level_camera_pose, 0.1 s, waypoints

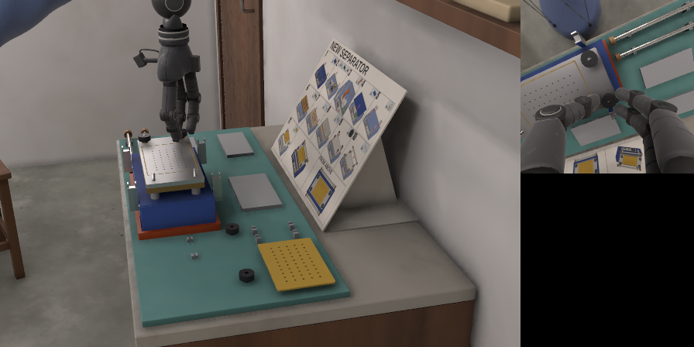R -177 515 1397, 0 100 0, 24 0 97, 24, tips 0 -24 176, 15 23 178, -15 23 178. Base. Camera 650, -1 41 91, 100 2 0
R456629599500600500524500597024t500500500i500500500m500500500 B500500500

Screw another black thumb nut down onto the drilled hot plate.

R456629599500600500464500593025t500499500
